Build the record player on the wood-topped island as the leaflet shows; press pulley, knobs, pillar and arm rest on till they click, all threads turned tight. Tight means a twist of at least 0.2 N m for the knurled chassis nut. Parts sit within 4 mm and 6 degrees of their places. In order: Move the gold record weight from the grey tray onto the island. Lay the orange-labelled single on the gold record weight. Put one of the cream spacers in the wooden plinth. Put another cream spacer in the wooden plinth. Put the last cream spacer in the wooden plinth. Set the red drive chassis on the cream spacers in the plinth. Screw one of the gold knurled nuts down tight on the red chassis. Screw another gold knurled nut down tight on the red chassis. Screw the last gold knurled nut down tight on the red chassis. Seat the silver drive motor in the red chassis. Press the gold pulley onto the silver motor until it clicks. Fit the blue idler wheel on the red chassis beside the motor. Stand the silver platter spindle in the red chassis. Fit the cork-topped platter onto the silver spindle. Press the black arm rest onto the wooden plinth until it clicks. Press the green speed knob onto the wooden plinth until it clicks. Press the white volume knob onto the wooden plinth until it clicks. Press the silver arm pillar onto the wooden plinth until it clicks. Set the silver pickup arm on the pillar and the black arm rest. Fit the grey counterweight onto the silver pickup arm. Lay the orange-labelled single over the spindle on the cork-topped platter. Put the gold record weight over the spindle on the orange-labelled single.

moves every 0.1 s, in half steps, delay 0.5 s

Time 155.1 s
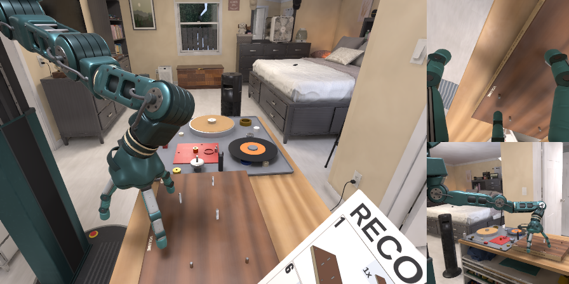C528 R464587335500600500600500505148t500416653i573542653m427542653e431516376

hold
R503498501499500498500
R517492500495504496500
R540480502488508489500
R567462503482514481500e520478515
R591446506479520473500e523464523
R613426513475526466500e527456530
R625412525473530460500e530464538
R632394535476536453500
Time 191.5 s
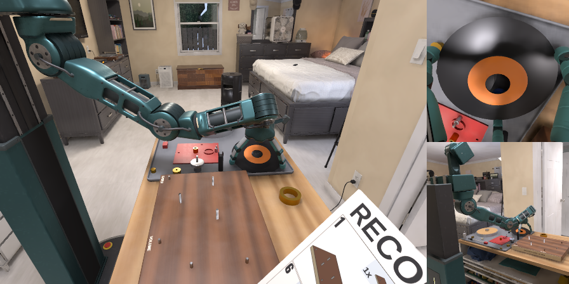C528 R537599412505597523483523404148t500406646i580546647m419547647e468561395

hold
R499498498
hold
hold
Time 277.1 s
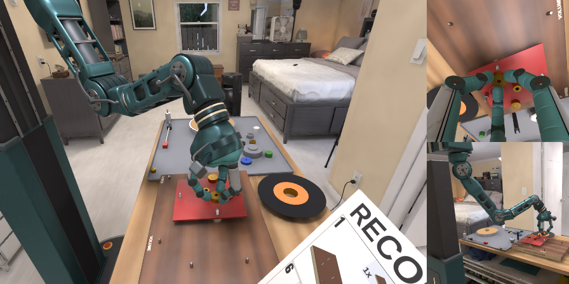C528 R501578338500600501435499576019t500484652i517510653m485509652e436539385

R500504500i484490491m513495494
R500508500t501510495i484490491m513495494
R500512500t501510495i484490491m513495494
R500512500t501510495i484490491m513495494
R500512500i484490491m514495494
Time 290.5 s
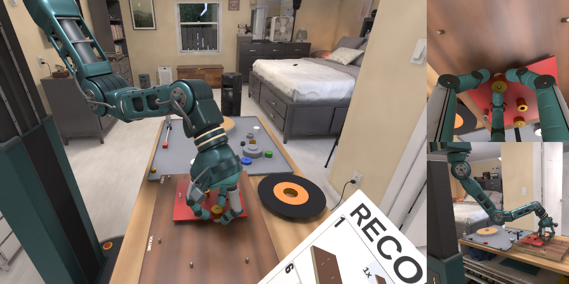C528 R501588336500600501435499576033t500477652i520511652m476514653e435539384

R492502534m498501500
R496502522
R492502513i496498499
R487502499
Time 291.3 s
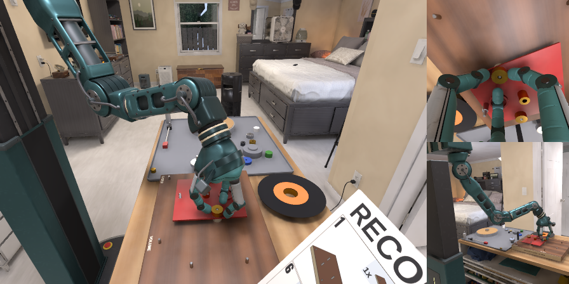C528 R503588340500600500435500576032t500476653i523513653m481511652e435540387

R492502474t500505498
R522500483t500502499
R543500495
R553500486t500499500i502501500
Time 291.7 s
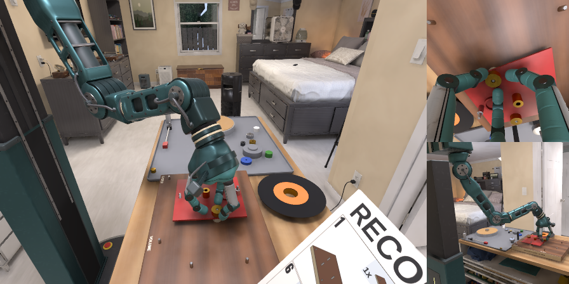C528 R498588339501600500435500576032t500473654i519511652m480512652e432542387

R546502472
R517502493i500500499m506497499
R489502527
R482500534i499500500m503498500
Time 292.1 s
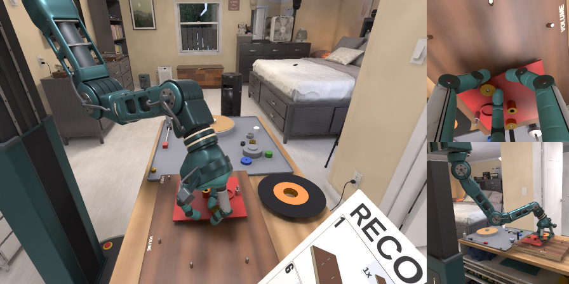C528 R496588336499600501435499576030t500477652i519511652m479512652e431541385

hold
R496500508
Rm499500500
Rm498501500
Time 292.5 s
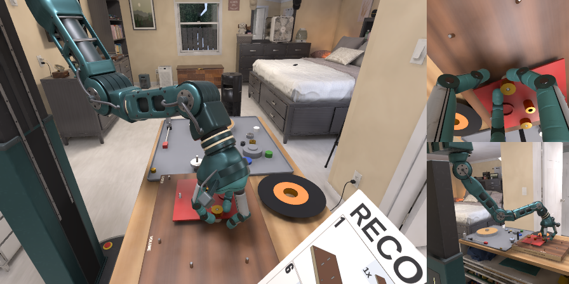C528 R504588334500600501435500576030t500476652i521512652m480511652e437537382

R508502502
R510500508
R508500516
R505502521500500500500
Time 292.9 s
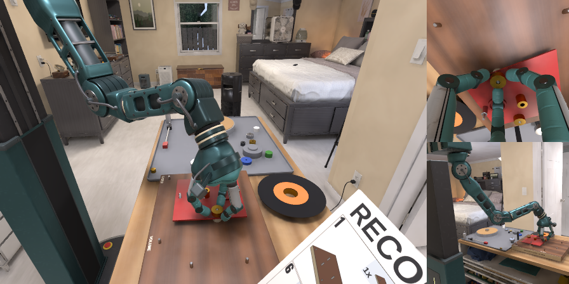C528 R501588338500600500435500576029t500476652i520512652m482510652e434540385

R496502519
R489502512
R484502498i497498499
R482502488t500501500i499499500
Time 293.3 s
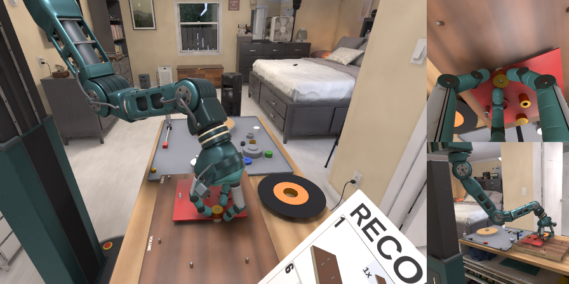C528 R503588338500600500435500576031t500476652i522513653m480511652e435540386

R468502485
R456502488i501500500
R465502480t500505499
R489502476t500507498
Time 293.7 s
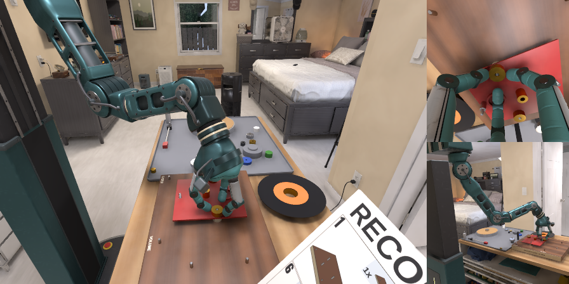C528 R502588341500600500435500576031t500476652i521512652m480512652e434541387

R520500484
R541500497t500501500
R548500489t500499501
R546502472
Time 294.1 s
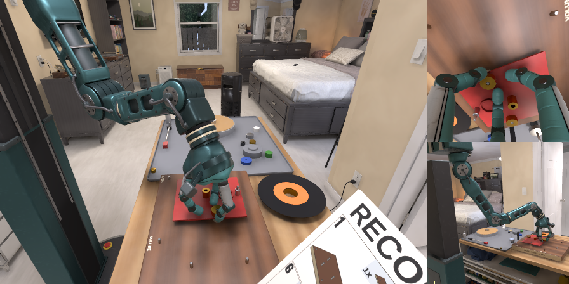C528 R496588339500600500435500576032t500472654i519511652m480512652e430543388

R537502480t500499500
R527502504m504498500
R502500528m502499500
R478500536
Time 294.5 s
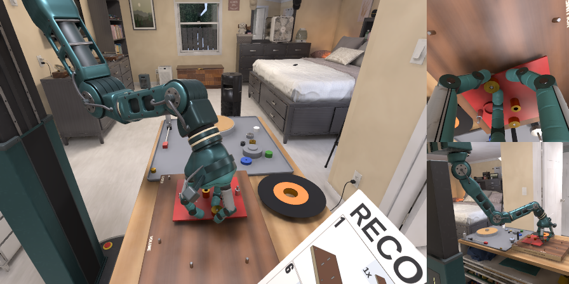C528 R499588337500600501435499576031t500478652i520512652m478513653e433541385

R478502539
R490502536m499500500
R494502523i497498500
R491502511
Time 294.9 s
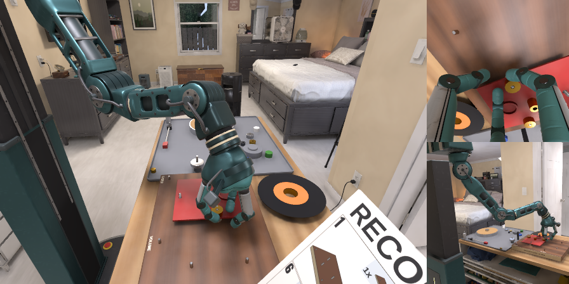C528 R506588334500600500435500576029t500477652i521512652m481511652e439536382

R487502494i498499500
R481502486
R467502486
R456502488i501500500
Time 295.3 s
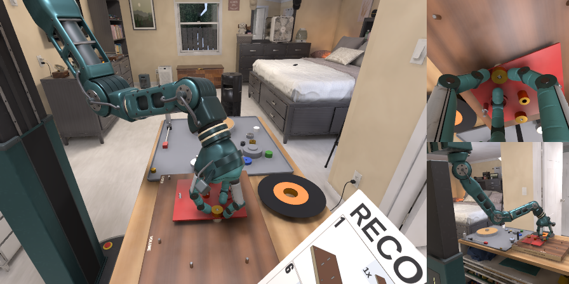C528 R502588341500600500435500576031t500477652i522512653m481511652e435540387

R465502480t500505499
R489502476t500507498
R520500484i502501501
R542500501t500501500
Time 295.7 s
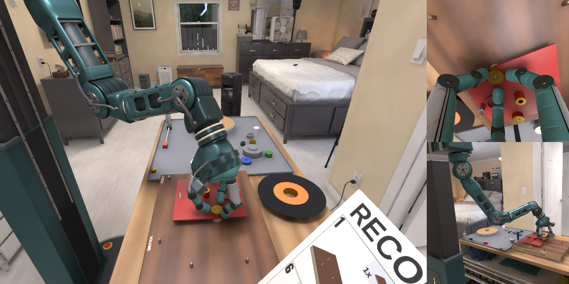C528 R500588340501600500435500576031t500474653i519511652m480511652e433541387

R538498513500498500500t500499500
R525496512499494498500
R508500509500492500500
R501502504500494500500
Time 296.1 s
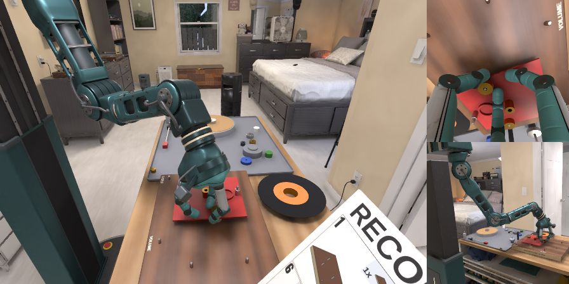C528 R495588336500600500435500576029t500478652i519511652m480511652e430542386

R498502501500496500500
R498502501
hold
hold
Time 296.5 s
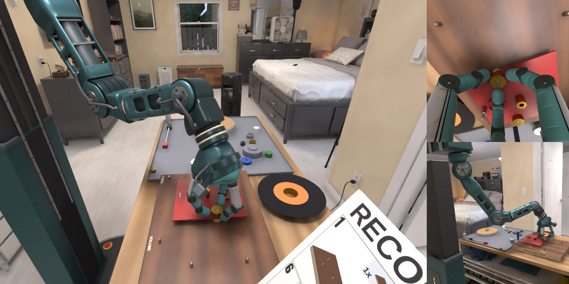C528 R501588338500600500433500574030t500477652i520512653m480512652e434540386

R502498499t500497500i503502500m498501500
R502496496
R502498496
R501502497
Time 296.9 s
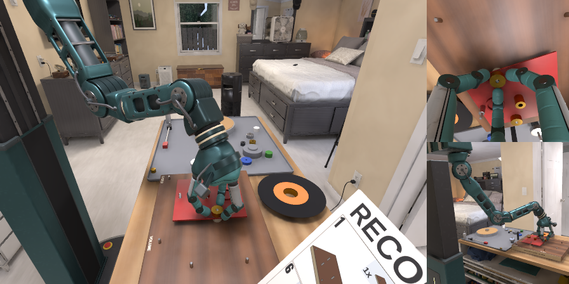C528 R501588338500600500431500572030t500477652i520511653m480512652e434540386

R500504500
hold
Ri499500500
hold
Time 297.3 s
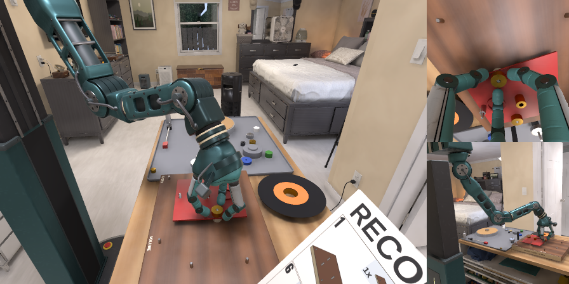C528 R501588338500600500431500572035t500474652i522513653m478512652e434540385

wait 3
R499502503
hold
hold
Rm499501500
hold
Rt500502500i498499500m502499500
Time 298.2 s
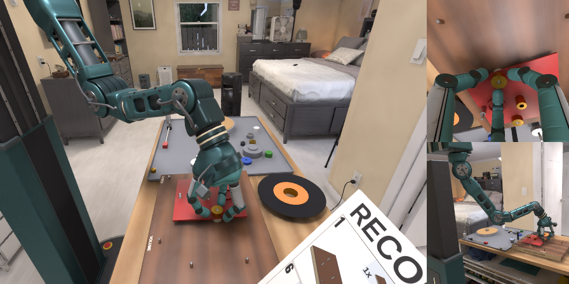C528 R501588338500600500431500572035t500474652i522513652m478513652e434540385

Rt500504500i496498500m504498500
Rt500504500
Rt500504500i496498500m504498500
Rt500504500i496498500m504498500
Rt500504500i496498500m504498500
Rt500504500i501500500m504498500
Rt500501500i499500500m501500500
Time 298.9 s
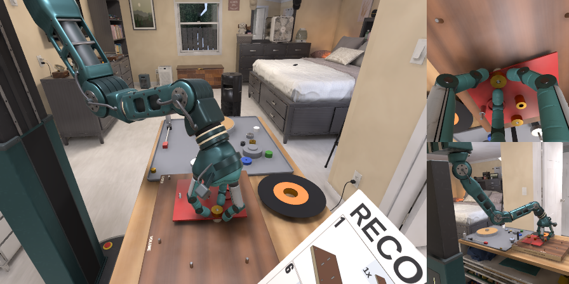C528 R501588338500600500431500572032t500476652i521512652m479512652e434540386

Rt500513494i484491491m515491491
Rt500524486i469482478m529483478
R500502500500506500500t500533478i461477466m538478466
R500500500500534500500m537479468
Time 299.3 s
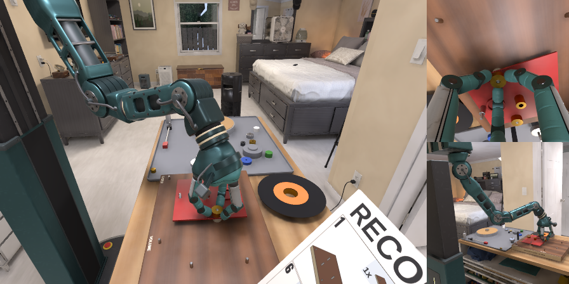C528 R501588338500600500431500572023t500480653i517510652m483510652e434540386

R498500501500564500500t500530480
R498500501500582500500i462478468
R498500501500586500500t500529481m536480469
R498500501500588500500
R498500501500588500500
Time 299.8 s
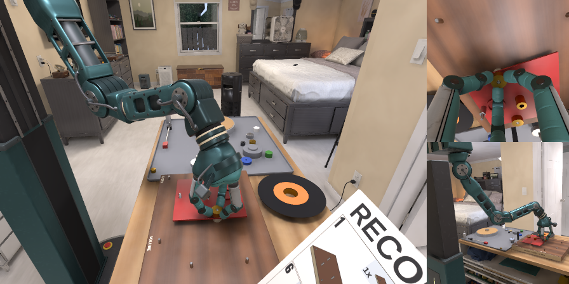C528 R501589338500600500432500573018t500484651i516509651m486508651e434540386

R499500503500586500500
R499500503498586501500
R499500503498586501500
R499500503500586500500
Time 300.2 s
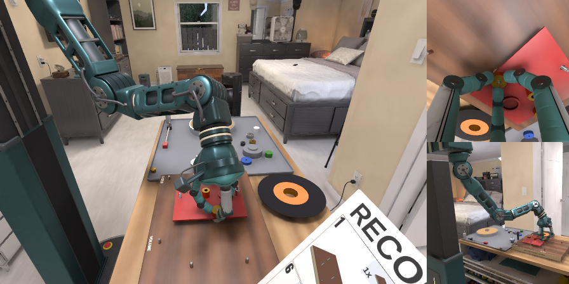C528 R501589338500600501477499597017t500484651i516509651m486508651e439537386

R501500502502582499500
R502500503502578499500
R502500503500554500500
R502500503501524502500
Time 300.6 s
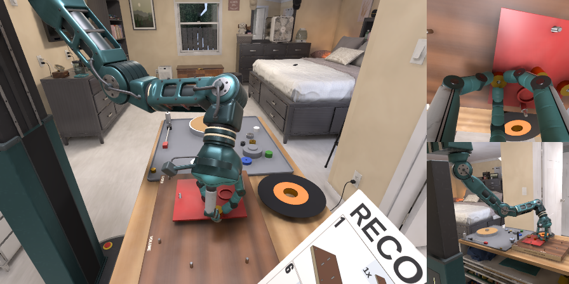C528 R501589338500600500537500593017t500484651i516509651m486508651e448530384

Rm536481469
Rm536481469
Rt500526484i466481474m532483475
R502500503499502498500t500511495i484491492m515492492
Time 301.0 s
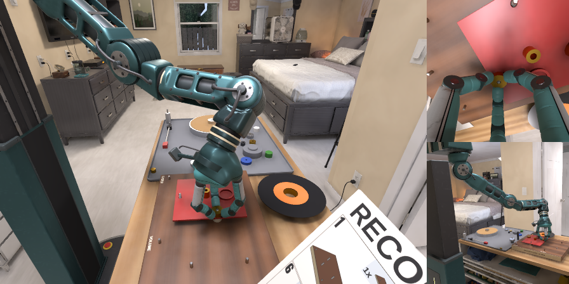C528 R501589338500600500578500562017t500484651i516509651m486508651e458516377

Rt500499500i500500501m500500501
Rt500499500i501500500m499500500
R501500502502496499500t500499499i501501499m499501499
R501500502502476499500t500499499i502501499m499501499
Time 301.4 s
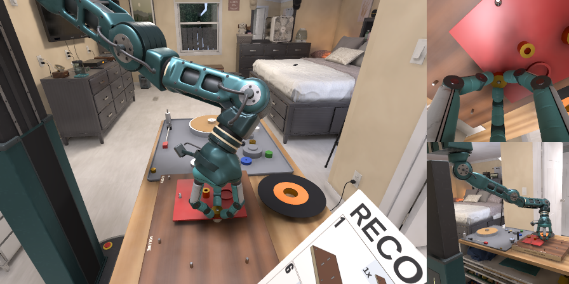C528 R501589338499600500588501548017t500484651i516509651m486508651e461511375

R501498502500450500500t500497500i504502500m497502500
R499496503500432500500t500495500i505503500m495503500
R499496503500416500500t500495501i503502501m495503501
R499498503500406500500
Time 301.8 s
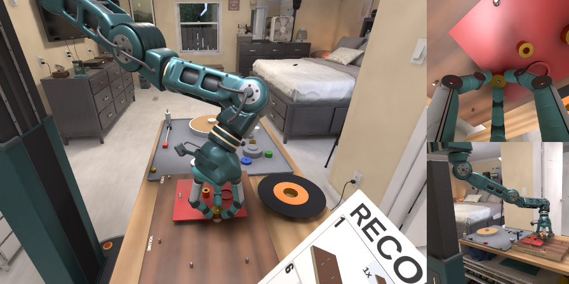C528 R501588338500600499588500547022t500481652i517510652m484509652e461511376

R500500500499398498500
R499500498499398498500
R497502499500398500500
R498504501500396500500
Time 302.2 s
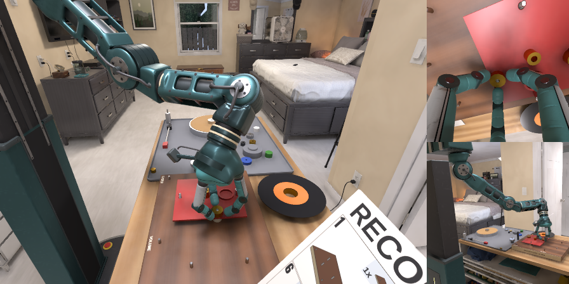C528 R501588338500600500571500571029t500478652i521512651m481511652e455521380

R500504500500396500500
R499504498499402498500
R499502498499434498500
hold
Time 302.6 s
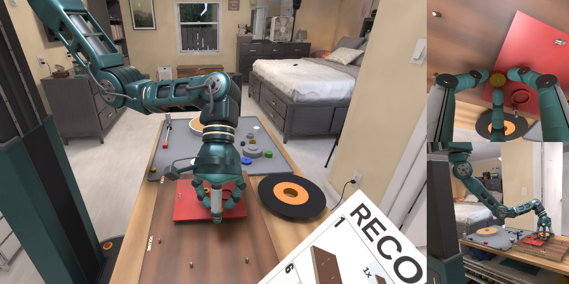C528 R501588338500600500500500600035t500474652i522513652m478513652e444534385

hold
R500502500500500500500
hold
Rm499501500
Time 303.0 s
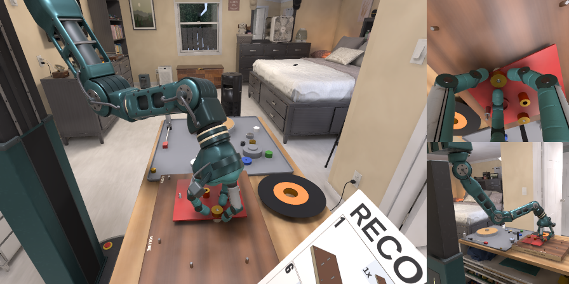C528 R502588338500600500440500580035t500474652i522513652m478513652e435540386

R500500500
R500498500
R500496500
hold
R500500500
R500504500
hold
